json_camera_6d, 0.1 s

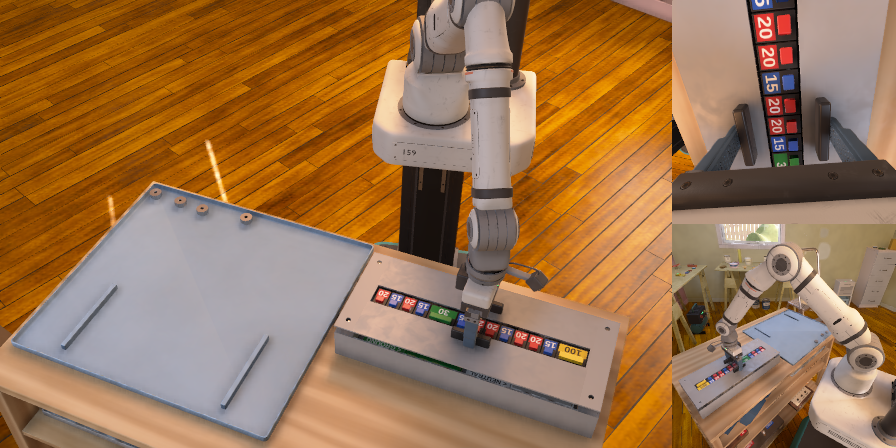R 252 169 1441, 1 73 68, -40 63 -67, 96. Base. Camera 2003, -2 -73 -68
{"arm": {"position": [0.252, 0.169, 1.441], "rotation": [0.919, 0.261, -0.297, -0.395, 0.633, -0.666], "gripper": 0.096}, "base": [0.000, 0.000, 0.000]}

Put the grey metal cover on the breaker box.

{"arm": {"position": [0.252, 0.168, 1.441], "rotation": [0.919, 0.260, -0.298, -0.395, 0.632, -0.667], "gripper": 0.086}, "base": [0.000, 0.000, 0.000]}
